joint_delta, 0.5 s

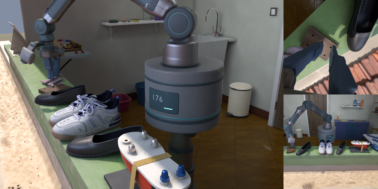R joints 69 54 79 0 47 7, 265 -608 97, -1 2 -100, 97 25 0, 23. Torso joints 327. Base. Camera 1060 598 470, -74 -59 -33, -62 79 -1

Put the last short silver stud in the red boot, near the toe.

R533591356496548470500 B500500500
